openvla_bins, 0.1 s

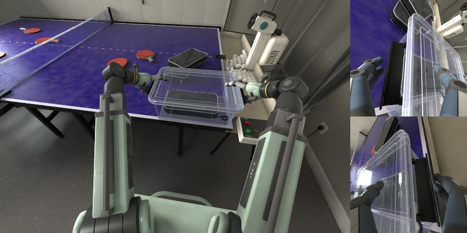R 291 -118 675, -35 -12 93, 79 50 36, 105, tips 0 -62 145, 12 60 147, -12 61 147. L -88 -162 715, 55 -2 84, 79 -31 -52, 105, tips 0 62 146, 12 -61 147, -12 -61 147. Camera 1314, 0 -66 -75

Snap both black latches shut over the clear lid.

129 125 124 128 128 128 214 128 128 128 128 128 128 128 128 128 126 124 124 128 128 128 213 128 128 128 128 128 128 128 128 128
